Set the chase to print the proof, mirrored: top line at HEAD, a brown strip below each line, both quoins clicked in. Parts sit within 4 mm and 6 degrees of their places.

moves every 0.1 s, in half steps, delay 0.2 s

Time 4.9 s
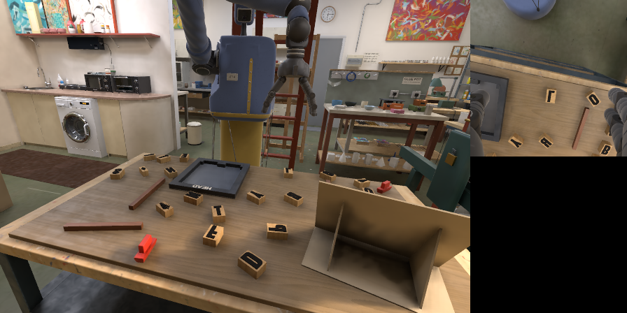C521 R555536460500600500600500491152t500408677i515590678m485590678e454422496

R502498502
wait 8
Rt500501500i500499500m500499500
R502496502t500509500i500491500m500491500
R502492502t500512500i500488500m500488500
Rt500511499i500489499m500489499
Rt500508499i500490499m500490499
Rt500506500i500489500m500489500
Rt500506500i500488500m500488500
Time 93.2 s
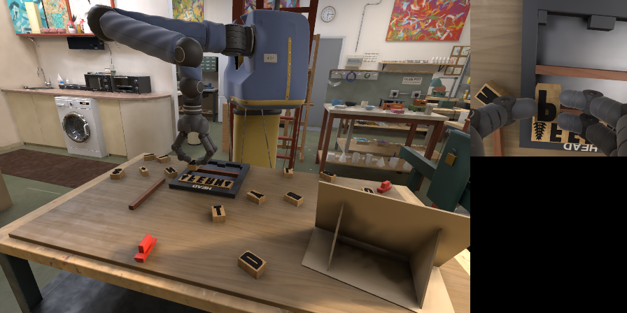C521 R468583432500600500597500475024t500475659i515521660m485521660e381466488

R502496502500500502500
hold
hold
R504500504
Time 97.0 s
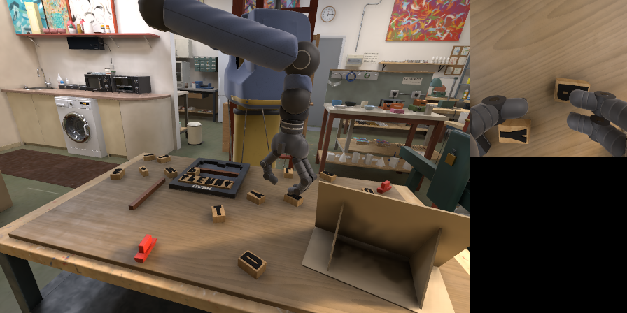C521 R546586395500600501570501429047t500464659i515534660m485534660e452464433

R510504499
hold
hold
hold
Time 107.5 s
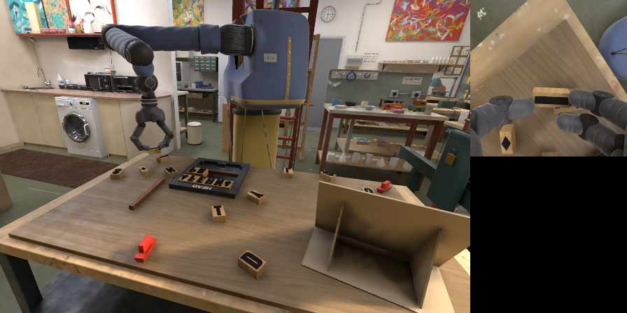C521 R426581462500600499579500561033t500471659i515532661m485521658e360471543

R596494450500470500500t500502499
R596494450500468500500i500493497m500503501
R596492452500470500500e539496394
R594494452498470498500t500504498i500492497m500500501e543490396
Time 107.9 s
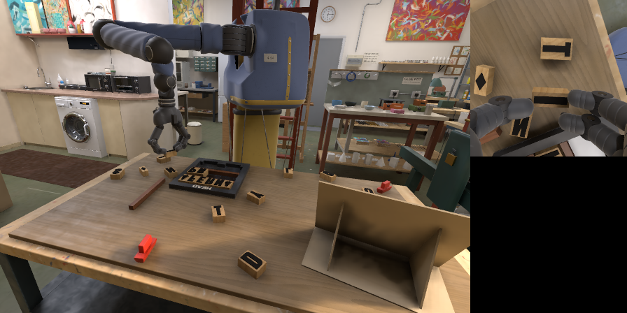C521 R446580450500600500562500578035t500470659i515531661m485524659e367471517

R592494451498470498500t500506498i500491497m500498500e547490400
R592496451500470500500t500506497m500498499e555494401
R594500452500470500500e561494402
R587504455498472498500i500492497e557492414
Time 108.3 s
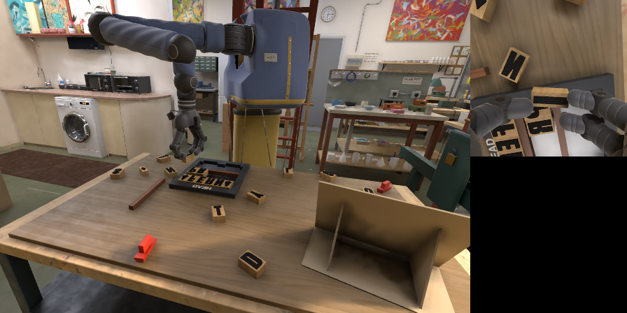C521 R467579438500600500543500590035t500470659i515531661m485523659e379468492

R574510464498476498500
R549512477498486500500i500490497
R525512491498494500500
R510504497498496498500
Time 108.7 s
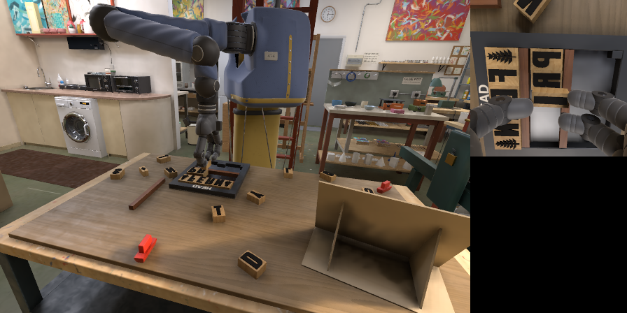C521 R482582429499600500527500596035t500470659i515532661m485523658e390468476

hold
hold
R502500502500502502500t500505498i500491496
R504506502502504502500e509494489
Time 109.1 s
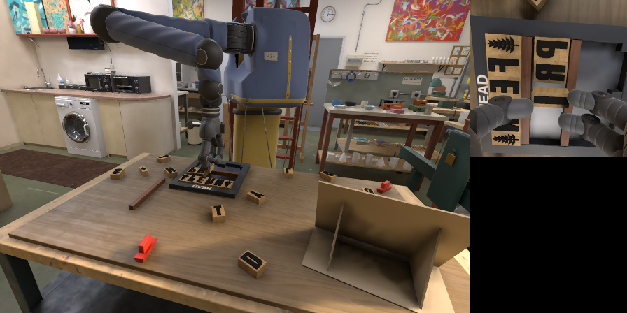C521 R484583429500600500525500597034t500470659i515532661m485523658e391468475

R504512502502502502500e509490487
R500516502500500502500e507494491
R498518504500500502500e503500494
R498516504500500502500
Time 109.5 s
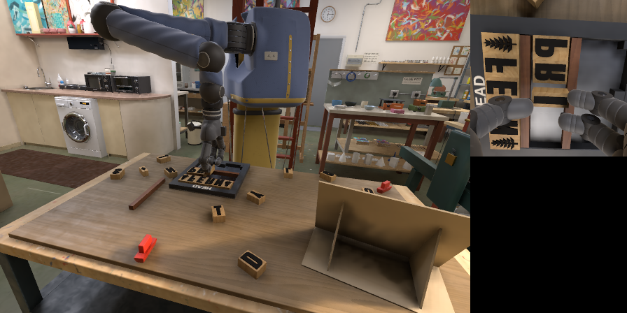C521 R484586429499600501526500597035t500470659i515531661m485523658e393466472

R496512504
R496504504t500503499i500494498
R498500504t500501499i500498499
Rt500499500i500501500m500501500
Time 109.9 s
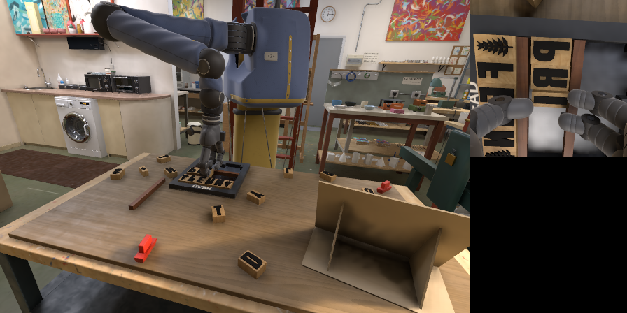C521 R483589429498600501526500597035t500470659i515531661m485523658e394467472

R502498502t500498500i500503500m500502500
Rt500496500i500504500m500504500
Ri500502500m500507501
Ri500499499m500507501
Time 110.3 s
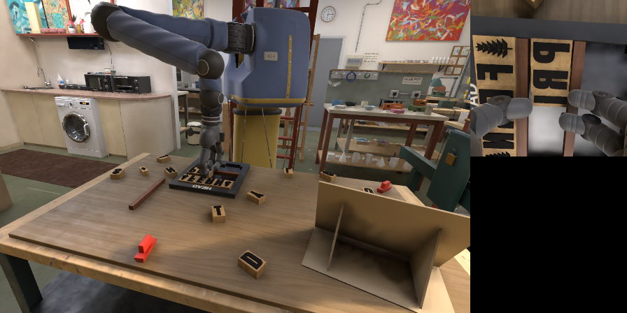C521 R483589429498600501526500597039t500468659i515534661m485525659e394467472

hold
Rm500503501
hold
hold
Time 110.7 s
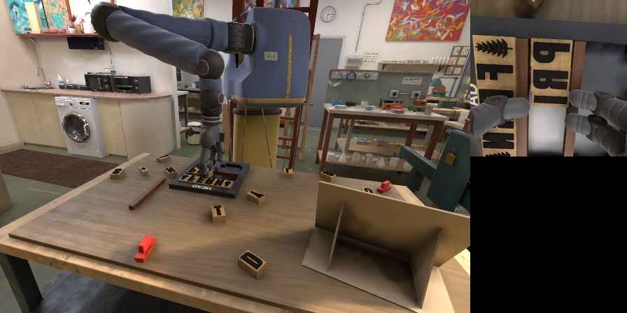C521 R483589429498600501526500597044t500466659i515533660m485532660e394467472

hold
R500486502
R494476503500494500500
R471472507498478498500
R447474508498462496500t500499500i500501500m500502500
R426482512500448496500
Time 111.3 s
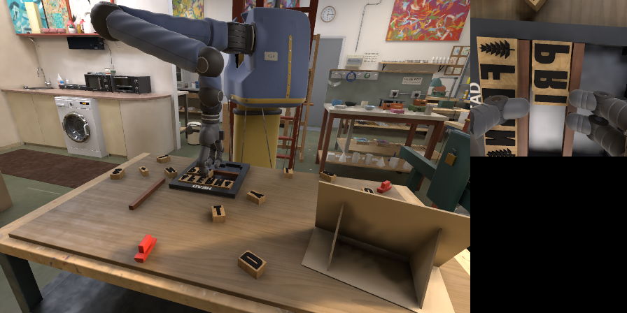C521 R481587429498600501522500598044t500466659i515533660m485532660e390466476

R414490513500440498500
R410494511500436500500
R414498511500438500500
R422508512500444500500
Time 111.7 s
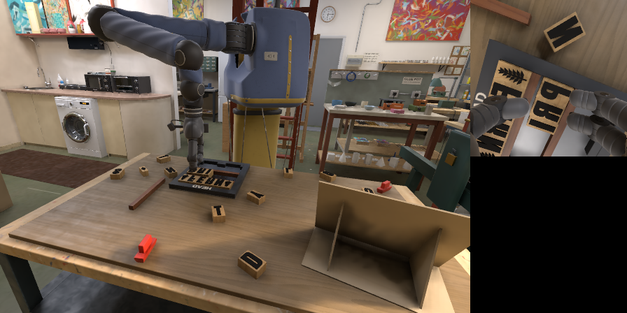C521 R464584431500600500481500598046t500465659i515534660m485534660e379466492

R434516511500452502500
R457516508500468502500
R479514504500482500500
R494506503
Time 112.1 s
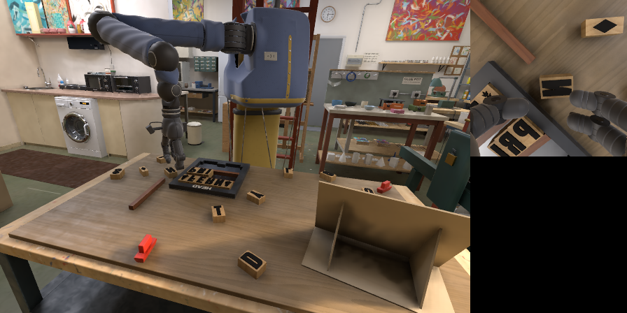C521 R448586433500600500444500583046t500465659i515534660m485534660e373468503

hold
hold
hold
R502502502
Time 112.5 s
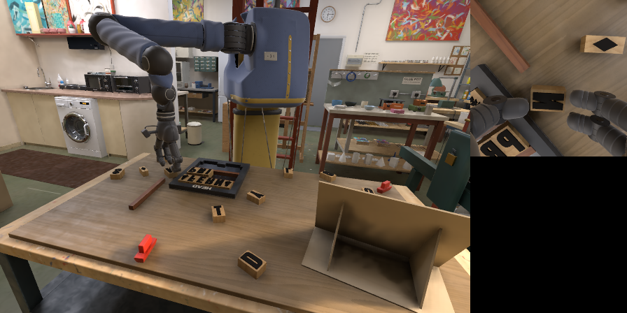C521 R446588433500600500440500580046t500465659i515534660m485534660e372468504

R502506500
R502508500e501496494
R502508502t500503500i500496500m500496500
R502504502i500495500m500495500
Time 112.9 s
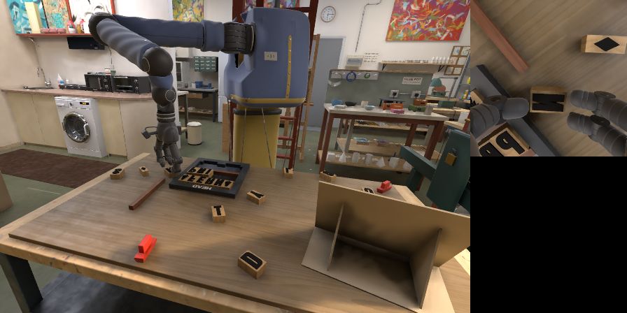C521 R446590433500600500440500580046t500465659i515534660m485534660e372468503

R500502504t500504500i500495500m500495500
Rt500501499i500499500m500499500
Rt500504498i500498499m500498499
Rt500508497i500495498m500495498
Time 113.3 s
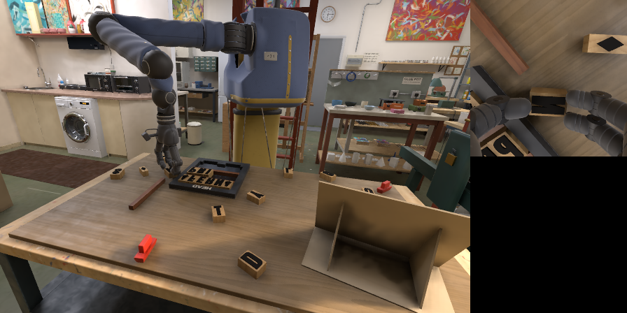C521 R445591433500600500440500580040t500468659i515530660m485530660e373468503

R502496502t500512495i500491496m500491496
hold
Rt500512495i500490496m500490496
hold
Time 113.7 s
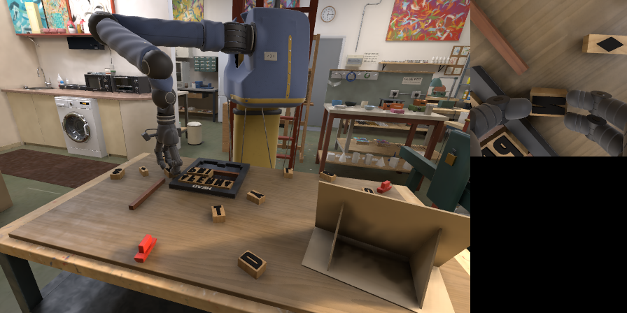C521 R445591433500600500440500580039t500468659i515530660m485530660e373468503

hold
R504478502
R512458501500504502500
R538446498500520502500
R567444493500538500500
